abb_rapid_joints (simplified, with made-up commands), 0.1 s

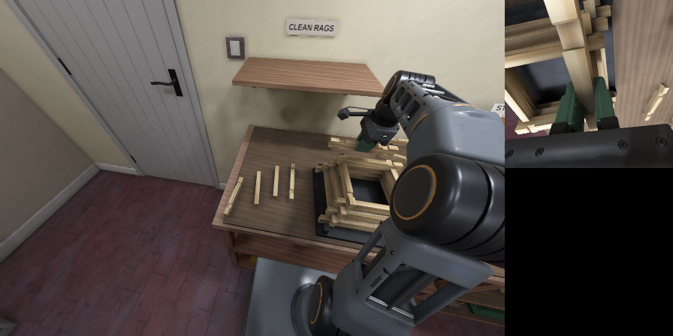R joints 12 10 87 3 77 77, 499 -86 1043, 10 3 -99, 100 1 10, 15. Torso joints 372. Base. Camera 18 182 1398, 66 13 -74, 20 -98 0
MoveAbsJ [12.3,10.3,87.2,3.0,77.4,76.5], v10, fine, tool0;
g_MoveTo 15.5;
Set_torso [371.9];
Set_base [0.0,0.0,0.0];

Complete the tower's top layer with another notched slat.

MoveAbsJ [14.5,6.0,88.7,0.0,85.4,75.4], v300, fine, tool0;
g_MoveTo 0.0;
